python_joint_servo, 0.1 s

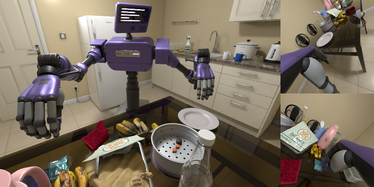R joints 86 2 -30 50 34 -62 -1, 1172 -72 891, 28 13 -95, 86 41 31, 0, tips 35 101 203, 36 123 219, 7 123 219, -22 124 213, -48 127 191. L joints -13 46 63 140 73 -100 9, 434 673 789, 0 0 -100, -100 0 0, 168, tips 26 18 216, 37 -182 218, 7 -183 219, -22 -184 213, -49 -181 180. Torso joints 224. Camera 1572 362 1272, -89 -15 -42, -17 99 0
right.servo_j([1.505, 0.032, -0.522, 0.878, 0.598, -1.085, -0.021])
right.gripper.move(0.000)
right.move_thumb(0.035, 0.101, 0.203)
right.move_index(0.036, 0.123, 0.219)
right.move_middle(0.007, 0.123, 0.219)
right.move_ring(-0.022, 0.124, 0.213)
right.move_little(-0.048, 0.127, 0.191)
left.servo_j([-0.236, 0.809, 1.100, 2.448, 1.271, -1.743, 0.166])
left.gripper.move(0.168)
left.move_thumb(0.026, 0.018, 0.216)
left.move_index(0.037, -0.182, 0.218)
left.move_middle(0.007, -0.183, 0.219)
left.move_ring(-0.022, -0.184, 0.213)
left.move_little(-0.049, -0.181, 0.180)
torso.move(0.224)

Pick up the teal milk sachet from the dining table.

right.servo_j([1.525, 0.029, -0.505, 0.897, 0.585, -1.108, -0.022])
left.servo_j([-0.222, 0.812, 1.123, 2.453, 1.289, -1.748, 0.169])
torso.move(0.200)
